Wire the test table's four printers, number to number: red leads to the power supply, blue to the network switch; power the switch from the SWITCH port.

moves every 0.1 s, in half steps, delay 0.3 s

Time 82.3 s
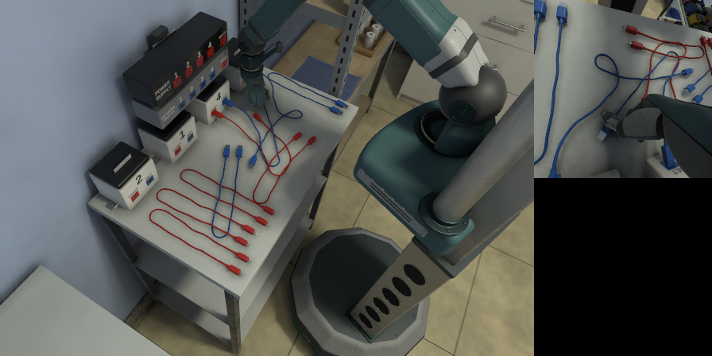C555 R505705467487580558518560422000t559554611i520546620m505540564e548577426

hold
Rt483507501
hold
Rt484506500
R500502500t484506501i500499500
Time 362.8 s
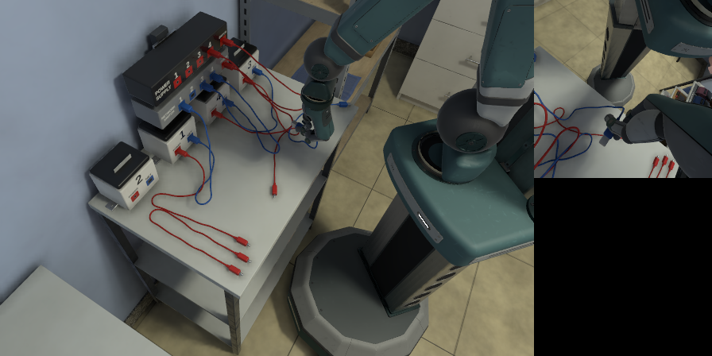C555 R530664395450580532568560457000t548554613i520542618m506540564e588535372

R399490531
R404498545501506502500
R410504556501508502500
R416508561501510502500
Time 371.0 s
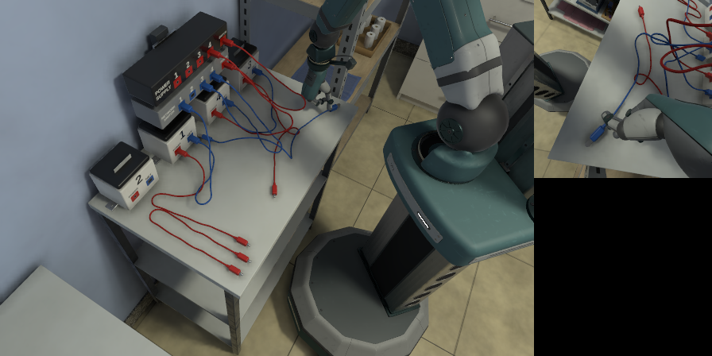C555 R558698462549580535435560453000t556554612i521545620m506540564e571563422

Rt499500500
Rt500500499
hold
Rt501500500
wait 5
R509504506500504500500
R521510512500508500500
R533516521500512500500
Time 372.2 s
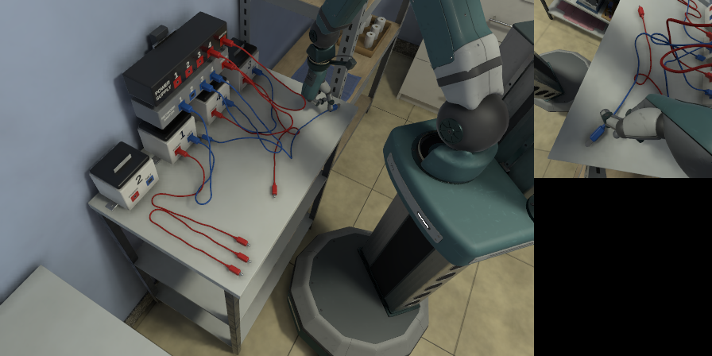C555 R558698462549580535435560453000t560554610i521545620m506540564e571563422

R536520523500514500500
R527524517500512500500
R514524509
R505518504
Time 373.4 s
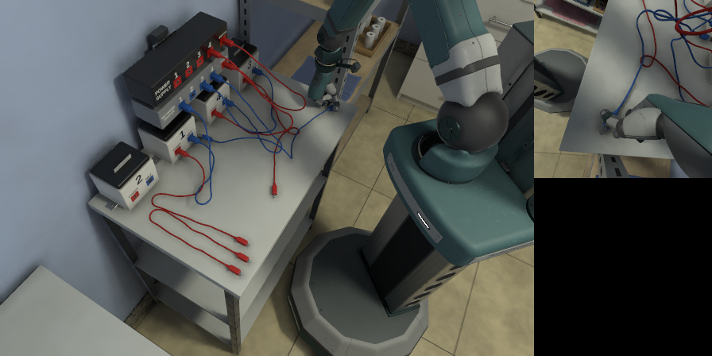C555 R564705468552580529431560461000t560554611i521545620m506540564e574568429

R493494510
R495496511
R495500511
R494500509
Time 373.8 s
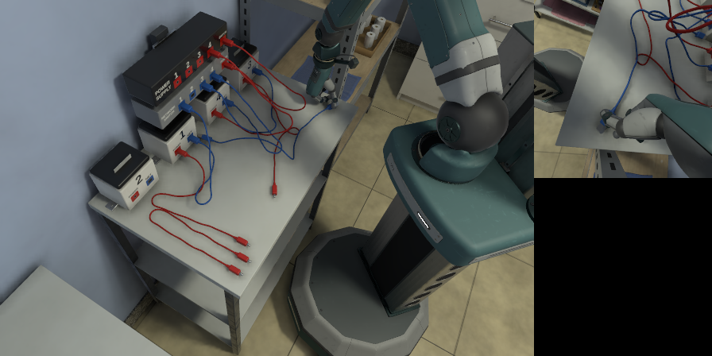C555 R563703470553580529431560461000t560554611i521545620m506540564e574568429

R494500509
R496500505
R500498503
hold
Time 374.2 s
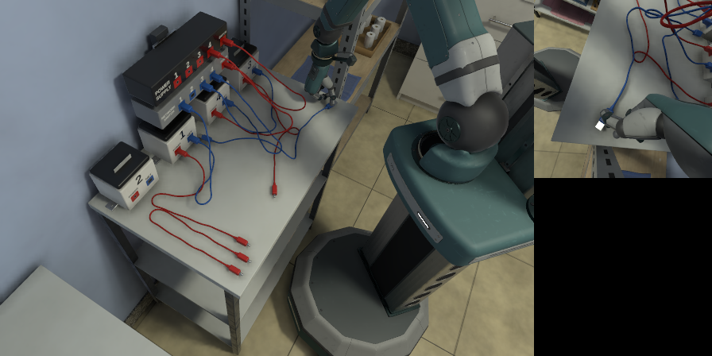C555 R562703472553580529431560461000t560554611i521545620m506540564e573569429

hold
hold
R499494498
R495488494
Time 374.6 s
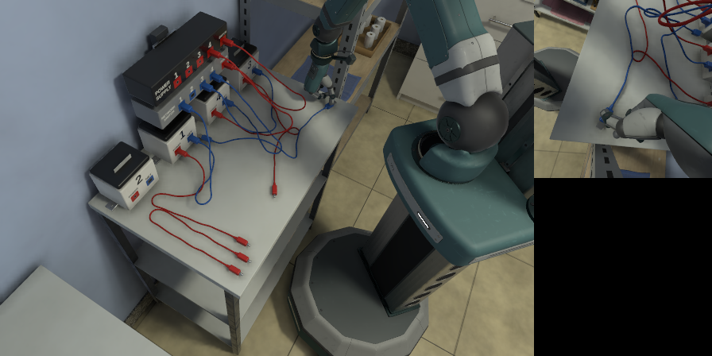C555 R562703473552580529431560461000t560554611i521545620m506540564e573569429

R487486482
R480484473
R474486467
R472488466
R481492474
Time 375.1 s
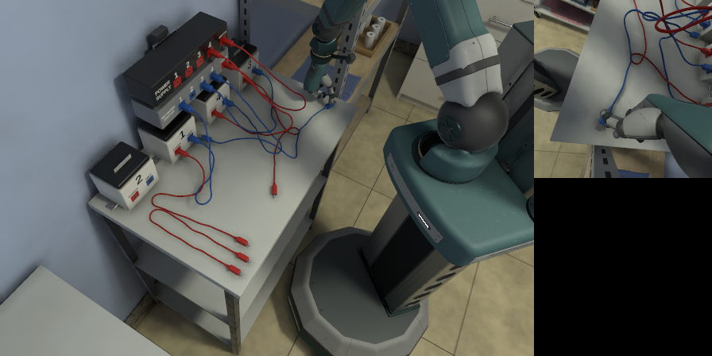C555 R560701471552580529431560461000t560554611i521545620m506540564e573568428

R489496485
R496500495500500500500
hold
hold
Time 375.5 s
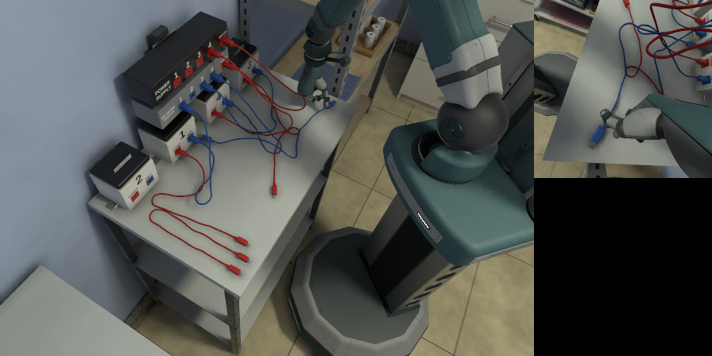C555 R555698465552580530431560461000t560554611i521545620m506540564e570565424

hold
R508504504500494500500t499500500
R516510508500488500500
R522518513500480500500
R526524516500478500500
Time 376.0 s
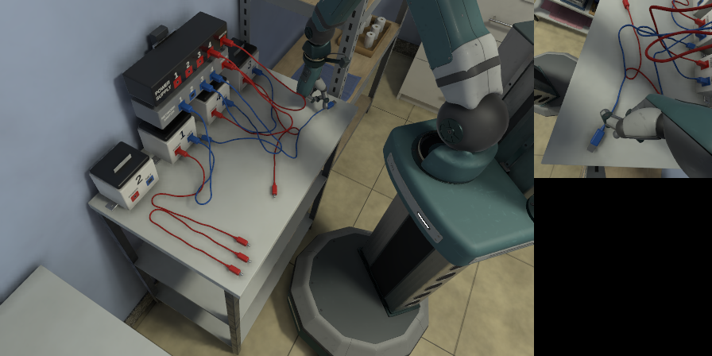C555 R555698464552580530431560461000t560554611i521545620m506540564e570564423

R519526513500484500500
R510526507500492500500
R503518500
R502508499
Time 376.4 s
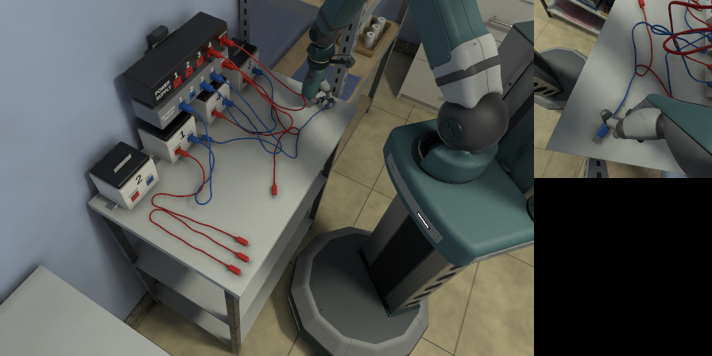C555 R559702467548580536436560452000t559554611i521545620m506540564e571566426

hold
R500502500
hold
hold
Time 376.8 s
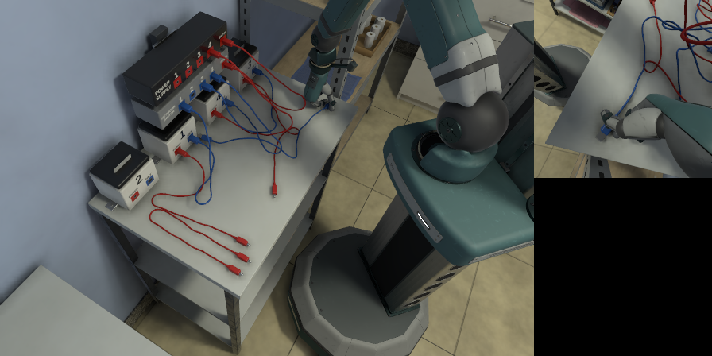C555 R560706468547580537438560450000t559554611i521545620m506540564e571569428

Rt488506501
Rt483508501
Rt484507500
R500500500t484506501
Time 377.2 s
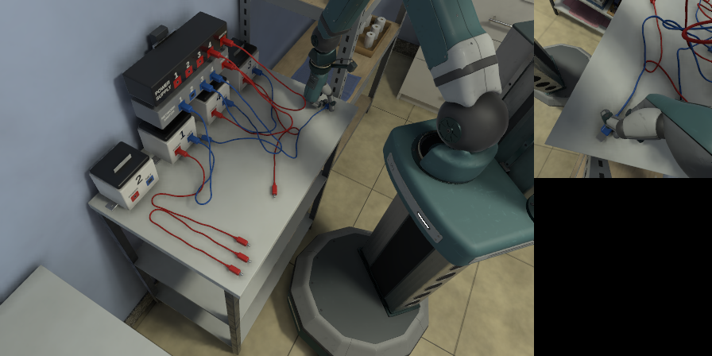C555 R560706468547580537438560450000t559554611i521545620m506540564e571569428

Rt484506501i499500499
hold
Rt486503502i500500498
Rt488500503i501499498
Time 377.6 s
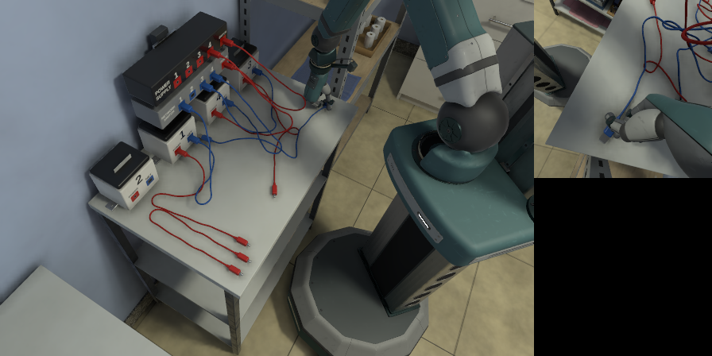C555 R560706468547580537438560450000t549556612i521545620m506540564e571569428

Rt488497504i501498499
hold
hold
hold
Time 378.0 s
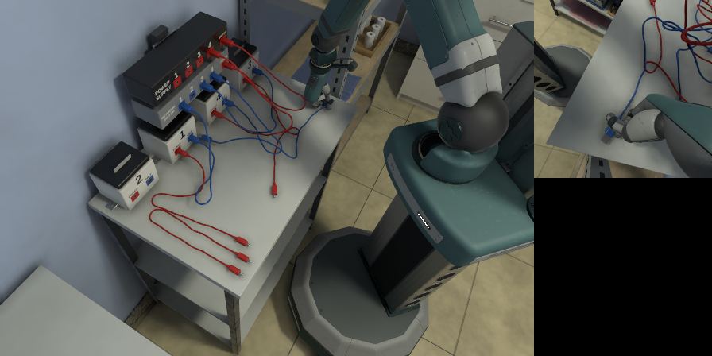C555 R560705468547580537438560450000t548557612i520546619m506540564e571569428

hold
hold
hold
R500494500
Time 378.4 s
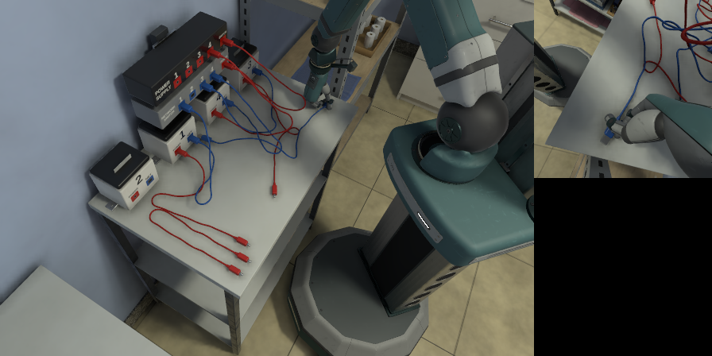C555 R560706468547580537438560450000t548555613i520545619m506540564e571569428

R502484499
R500472490500496500500
R501460477500494500500
R502450469500492500500
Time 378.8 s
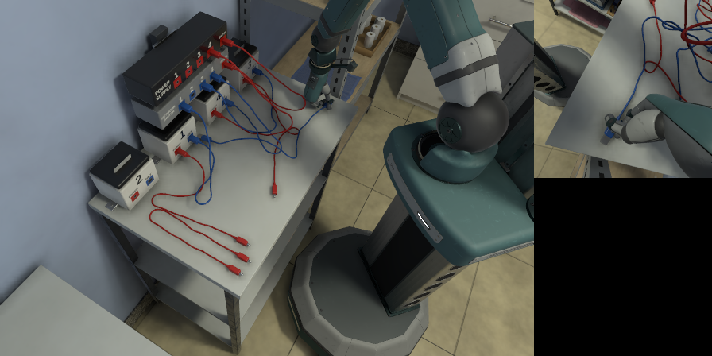C555 R560705468547580537438560450000t548555613i520545619m506540564e571569428

R504446468500492500500
R503460478500494500500
R502478489
R501492494
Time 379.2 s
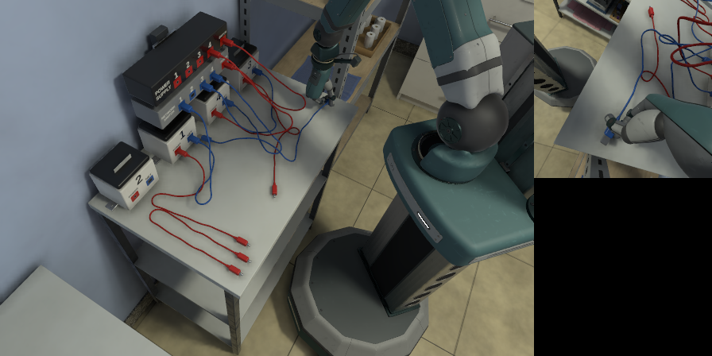C555 R560698464546580539439560448000t548555613i520545619m506540564e573562423

hold
hold
hold
R498488487500492500500
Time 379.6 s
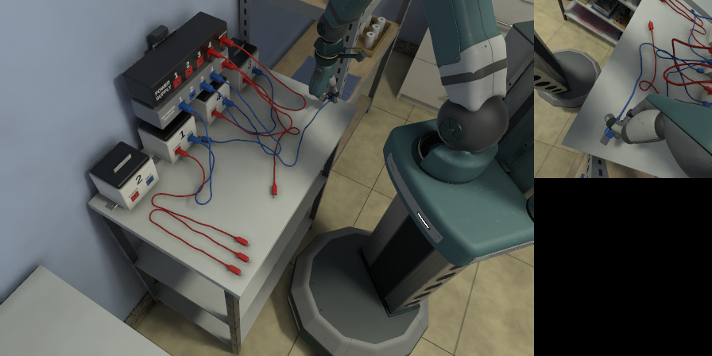C555 R561692461544580541441560447000t548555613i520545619m506540564e575557418

R496472471500484500500
R492450441499470498500
R488434419497456500500
R482426404497446500500
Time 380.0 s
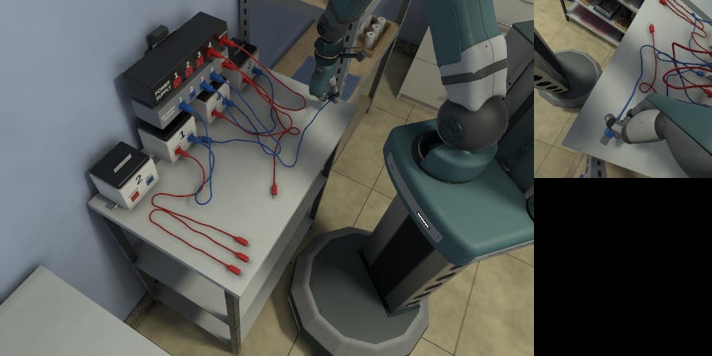C555 R561690459543580542443560444000t548555613i520545619m506540564e575556417

R475426397499442498500
R468430392497436500500
R464434390497432500500
R463438388498430497500
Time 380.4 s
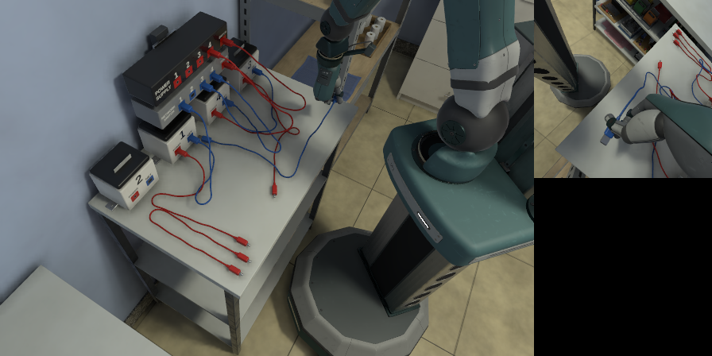C555 R557677443528580553464560429000t548555613i520545619m506540564e579545402

R461440389498428497500
R461440389499428498500
R463440391499430498500
R467442393499430498500
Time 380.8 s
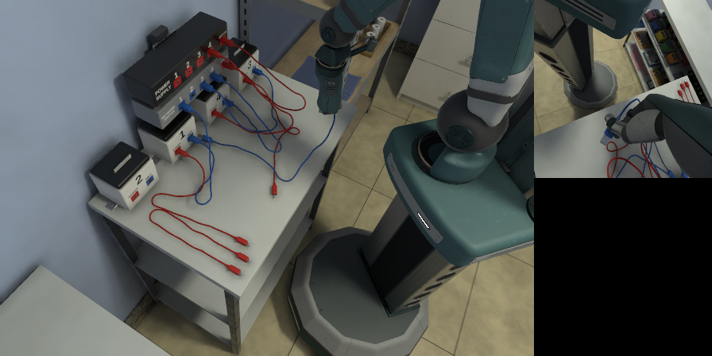C555 R549664420501581559501559419000t548555613i520545619m506540564e588536380

R467442393499430498500
R466442396499432498500
R466442396499436498500
R465446397499442498500
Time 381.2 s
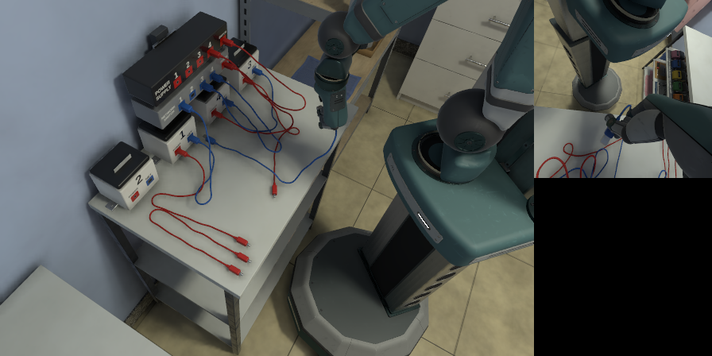C555 R541651397473581552540559430000t548555613i520545619m506540564e602534368

R466450396500446500500
R468456405500456500500
R473462418500466500500
R479476448500478500500
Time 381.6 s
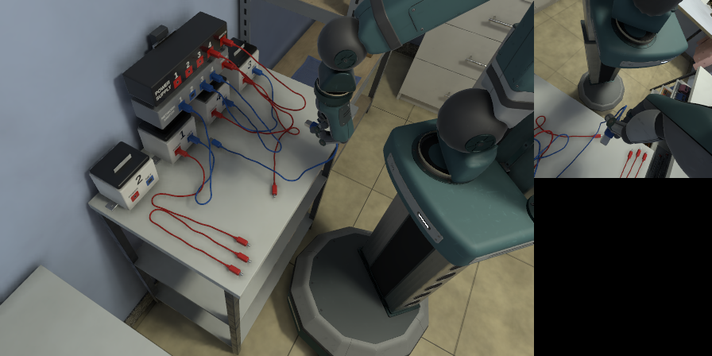C555 R534640374454582535567558453000t548555613i520545619m506540564e612534367

R488488474500488500500
hold
R499498498498498501500
hold
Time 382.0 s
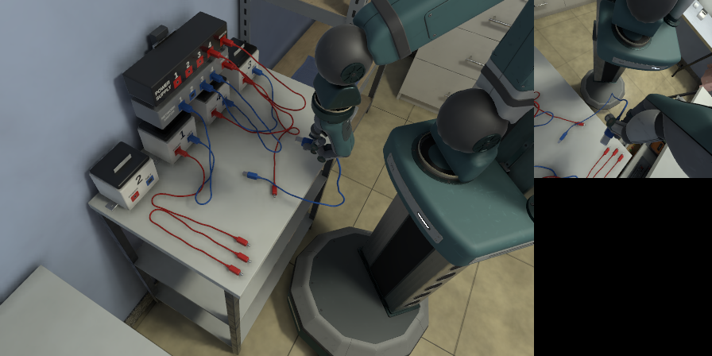C555 R530634359448582525575558468000t548555613i520545619m506540564e611534369

hold
hold
R497500502
R486500505500502500500
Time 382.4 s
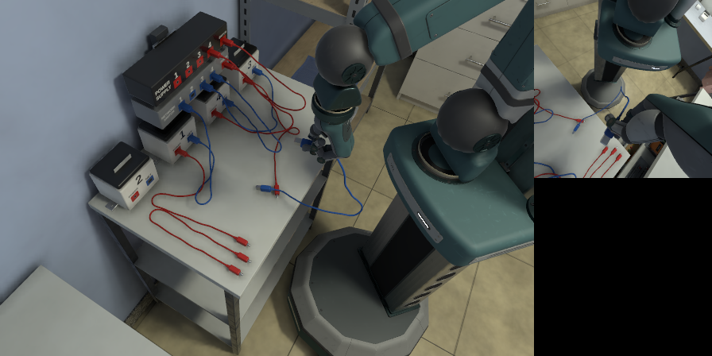C555 R530633358447582524576558469000t548555613i520545619m506540564e611534369

R470502510500506500500
R443504520500512500500
R420506529500516500500
R406508534500516500500
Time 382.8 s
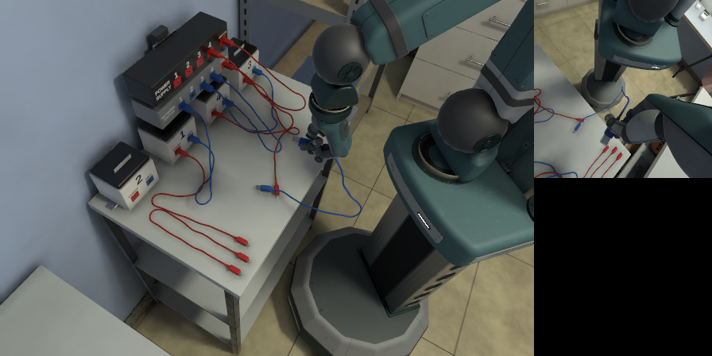C555 R528633359447581524575558469000t548555613i520545619m506540564e610534369

R404508535500514500500
R412506532500512500500
R424506528500510503500
R450504517500506503500
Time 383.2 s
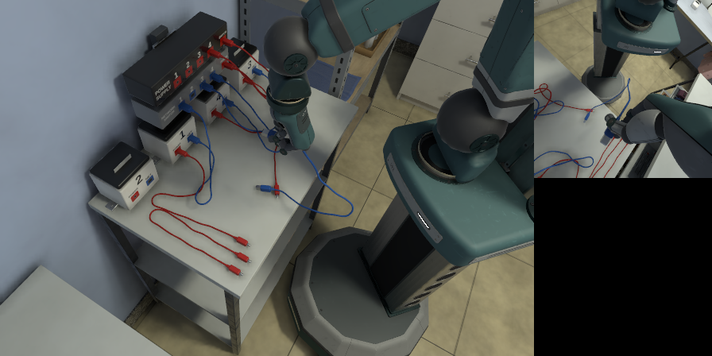C555 R511635365451582530572557461000t548555613i520545619m506540564e595534366

R476502508
R494498502
hold
hold
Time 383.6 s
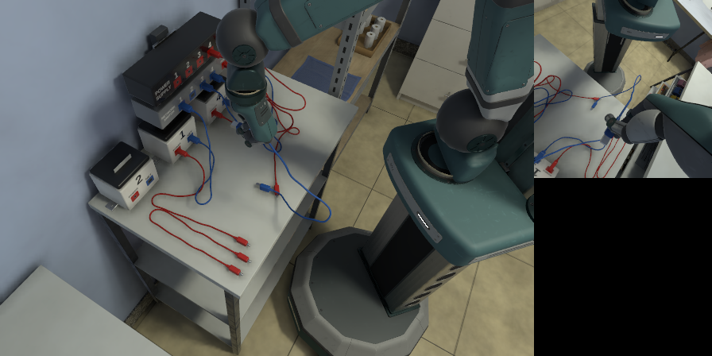C555 R498636369453582533569558457000t548555613i520545619m506540564e581537366

hold
hold
R500500500
hold
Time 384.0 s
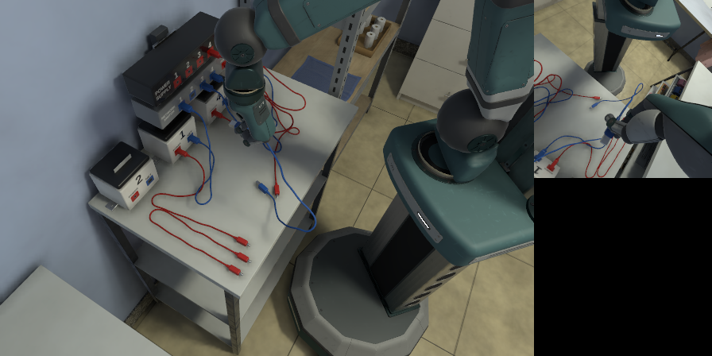C555 R497636370452581533569558457000t548555613i520545619m506540564e580537366

hold
hold
hold
hold
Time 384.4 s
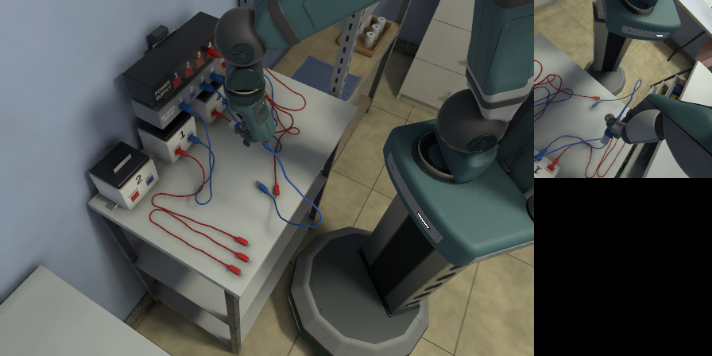C555 R497636370452581533569558457000t548555613i520545619m506540564e580537366

hold
hold
R485506503
R468514506500502500500
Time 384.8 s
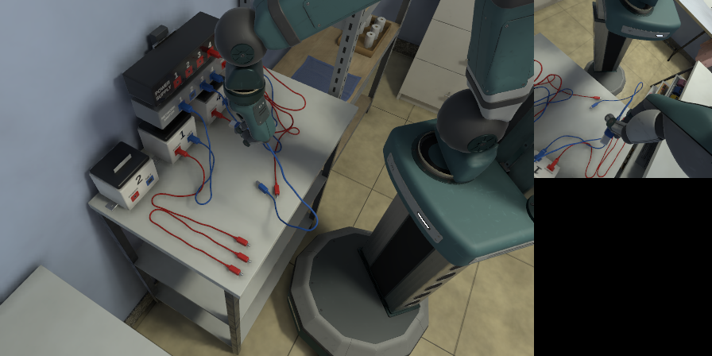C555 R497636370452581533569558457000t548555613i520545619m506540564e580537366

R437526512500504500500
R415536515500506500500
R403546516
R405554515500504500500
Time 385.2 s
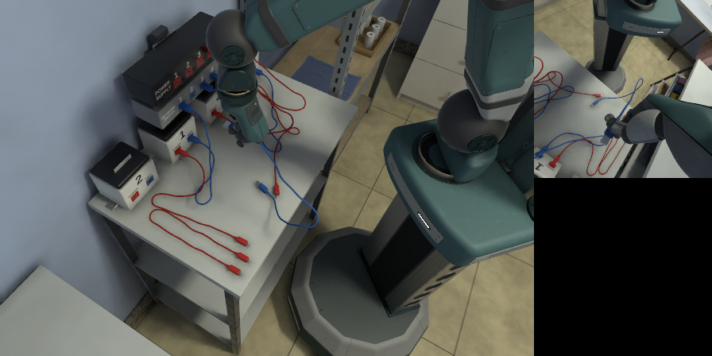C555 R493637370453581533569558456000t548555613i520545619m506540564e577538366

R419568507
R432584498500500500500
R443596490
R448602486
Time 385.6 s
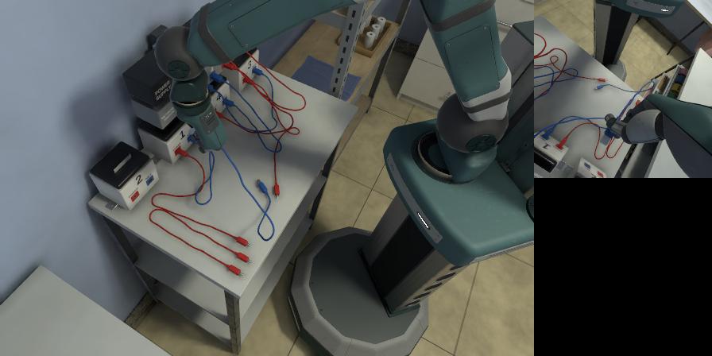C555 R474647373455582535568557454000t548555613i520545619m506540564e558547366

R459602488500500500500
R467600492
R475598493
R479594495
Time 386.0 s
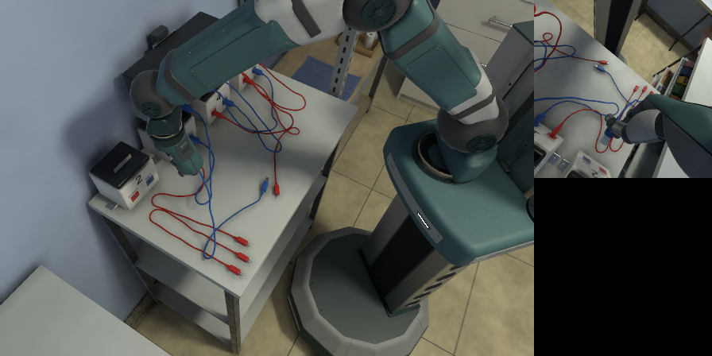C555 R463665371455582535568557454000t548555613i520545619m506540564e541561366

R477586499
R473574507
R466558515
R463542520500504500500
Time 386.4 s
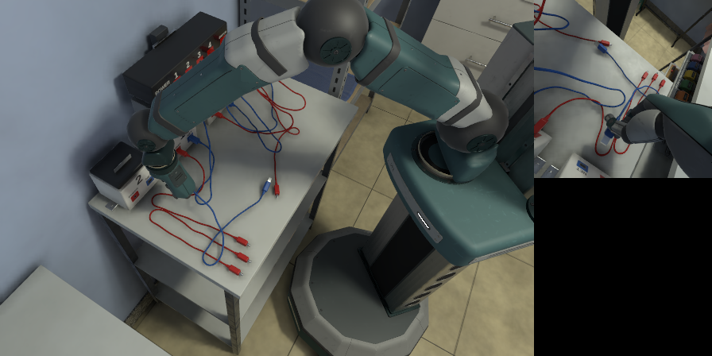C555 R457687370456582535568556454000t548554613i520545619m506540564e531575365

R465526520
R471514518
R481504511500502503500
R491500504
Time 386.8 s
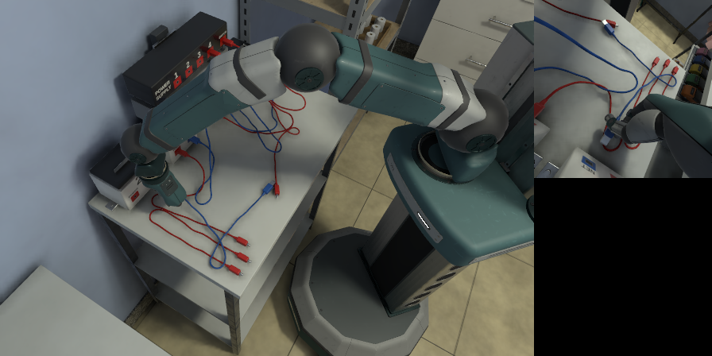C555 R450699373456583536568556453000t548555613i520545619m506540564e524588366

hold
R500500500
hold
hold
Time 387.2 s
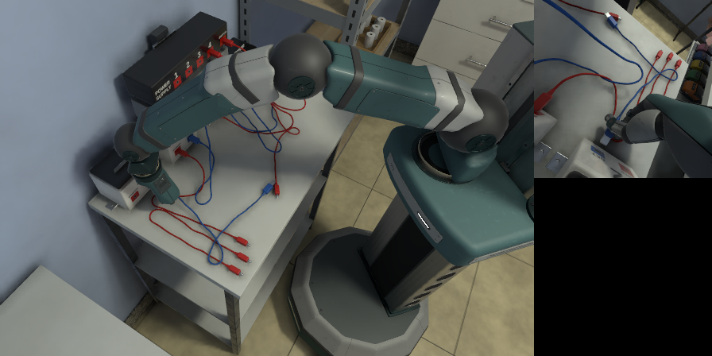C555 R446700375456582536567557452000t548555613i520545619m506540564e522593367

R494500505
R487500509
R485500511
R486500508
R488500507
R489500508
R487500509500498500500
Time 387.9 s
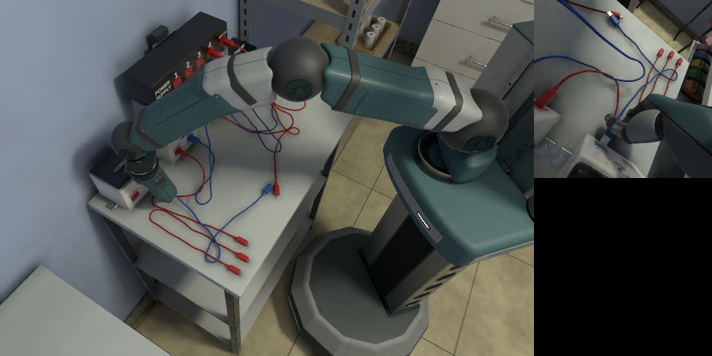C555 R444700376456582536567557452000t548555613i520545619m506540564e522595368

R484502509
R484506509
R484504509
R484506512
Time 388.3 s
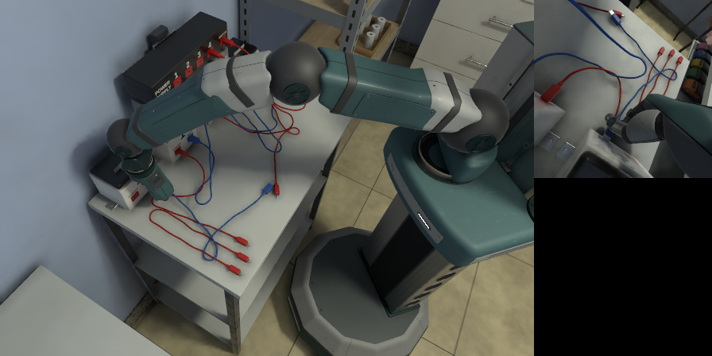C555 R442700377456582536567557452000t548555613i520545619m506540564e521598368

R481506511
R481508511
R482510513
R484508512
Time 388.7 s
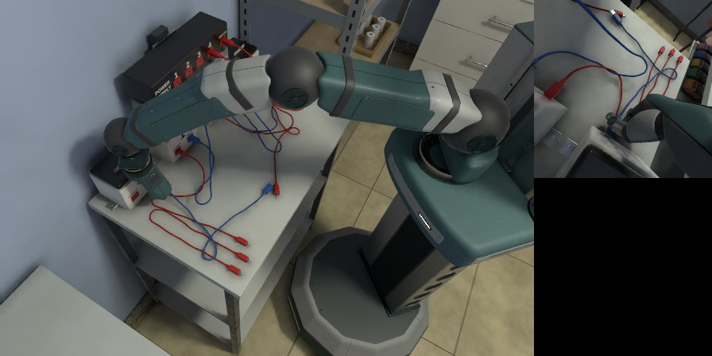C555 R441700378456583536567556452000t548558611i520547619m506540564e521600369

R483504510
R484506509
hold
R495506504
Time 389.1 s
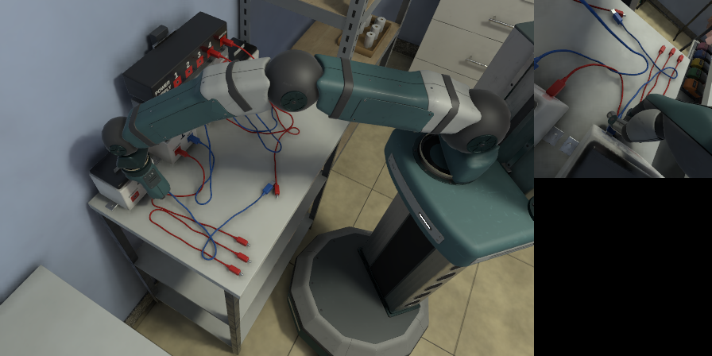C555 R440700378457583536567556452000t548560610i520548620m506540564e520602369

R503504500
R503502500
R502502499
hold
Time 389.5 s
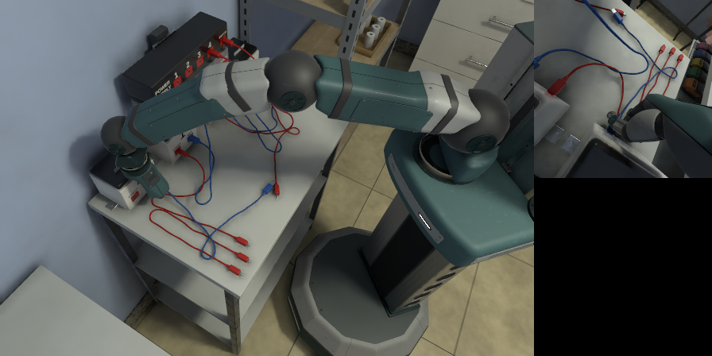C555 R440700378456582536567557452000t548559610i520547619m506540564e520602369

hold
hold
hold
hold
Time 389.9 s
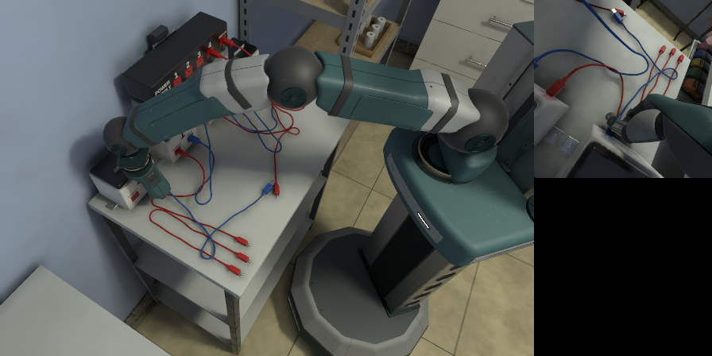C555 R440700378456582536567557452000t548557612i520546619m506540564e520600369

hold
Rt494499503i500501500
Rt491500503i500501500
Rt491499503i500499500
Ri500499500
Rt490499503
Rt490498503
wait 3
R494500505
R489502508500498500500
R487502509
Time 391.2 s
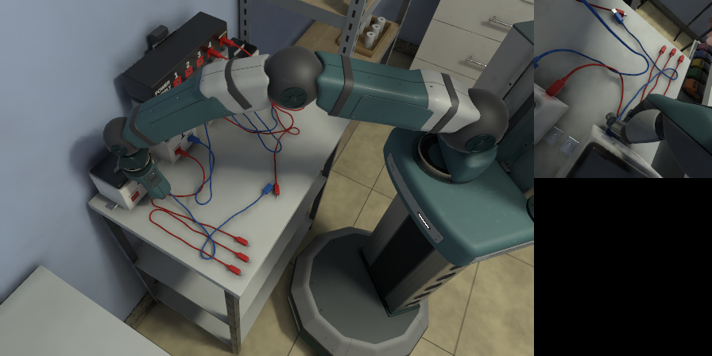C555 R440700378456582536567557452000t548557611i520545619m506540564e521600369

R485504511
R484506512
R485508511
R487504509
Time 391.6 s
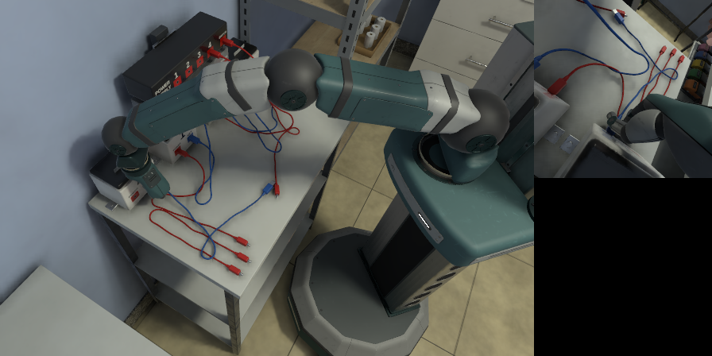C555 R440700378456583535568556453000t548559610i520546620m506540564e520601369

R487502509
Rt493495507
R490506507t489493510
R495504504t488492510
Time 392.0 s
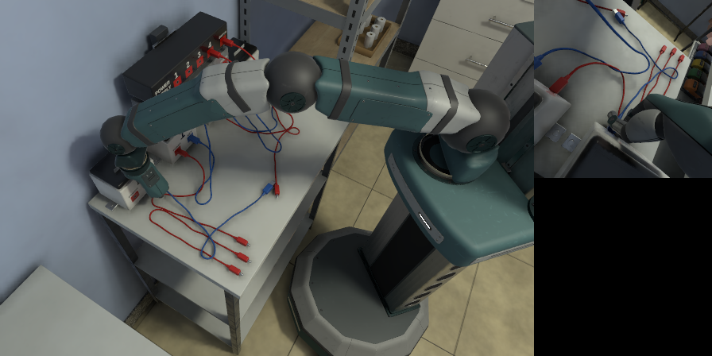C555 R439700379456583536568556453000t548560609i520548620m506540564e520603369

R503502500t485489510
R504502499t484488509
R502502499t483488507
hold
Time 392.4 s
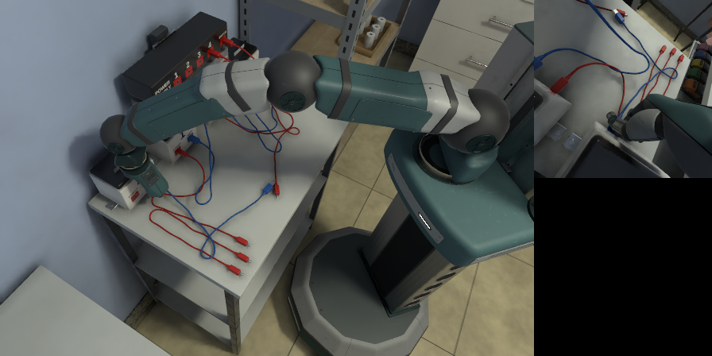C555 R439699379456582536568556453000t548559612i520549621m506540564e520602369

hold
R497500500500498500500
hold
hold
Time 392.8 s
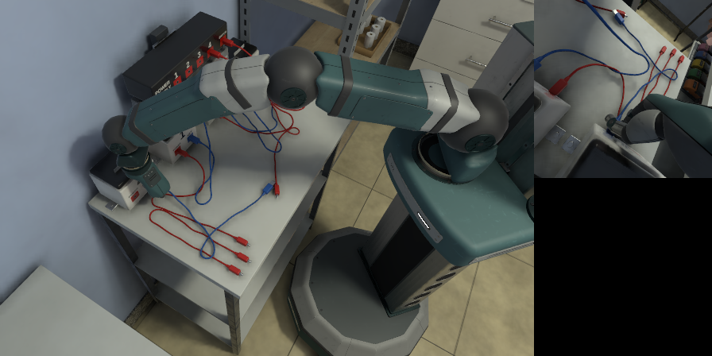C555 R440699379456582536568557453000t547555613i520546620m506540564e520600369

Rt512488502i501499500
Rt514482503i501498499
R498502501t509482505i501497499
Rt508494500i501496498
Rt508504496i500498499
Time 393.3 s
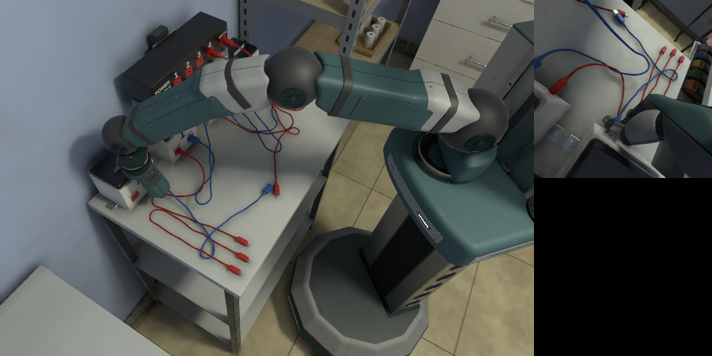C555 R440699378456582535568557453000t552546615i520546620m506540564e520600369

Rt508513491i499499500
Rt507515489i499501500
Rt506509492i499502501
Rt503502496i499503501
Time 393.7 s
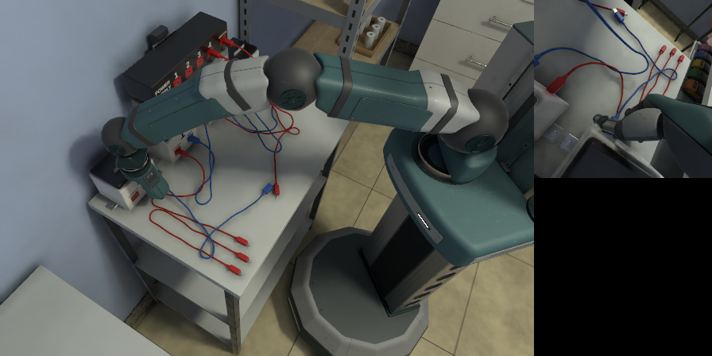C555 R439700378456582535568557453000t564542614i521544619m506540564e520601369

Rt501499500i498504502
Ri499504502
Rt500499501i501503501
Ri502500500
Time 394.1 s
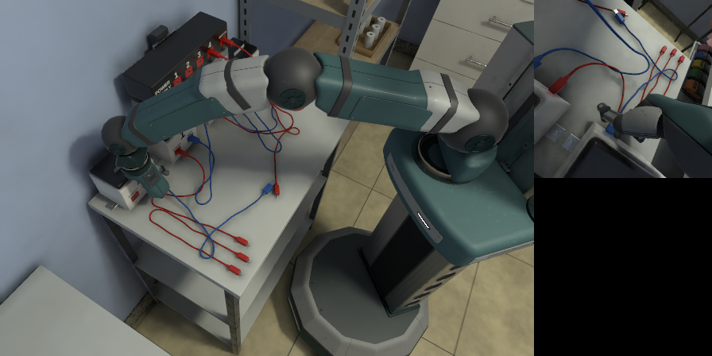C555 R440699379456582535568557453000t571553605i520545620m506540564e520601369

R503498498i502497498
R506494495i501494497
R517482490i500492496
R533470484i499493497
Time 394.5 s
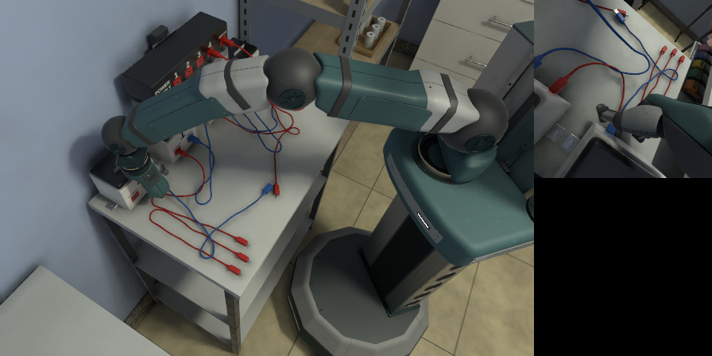C555 R440700378456582535568556453000t571552606i521548621m506540564e520601369

R556460479501510502500t499500500i499497499
R573458474501522504500t494501503i500503502
R589458472502532506500t492501504i500505503
R596462469501542504500t492501503
